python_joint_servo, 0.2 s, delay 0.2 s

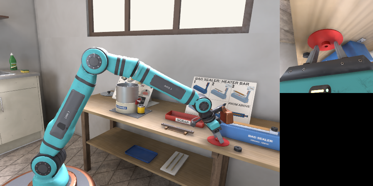R joints 36 22 94 2 33 -4, 791 -521 19, 43 -28 -86, 55 83 0, 50. Base. Camera -78 -969 470, 59 77 -24, 80 -60 2
arm.servo_j([0.626, 0.385, 1.638, 0.041, 0.574, -0.066])
arm.gripper.move(0.050)
base.move(0.000, 0.000, 0.000)

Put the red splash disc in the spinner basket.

arm.gripper.move(0.013)
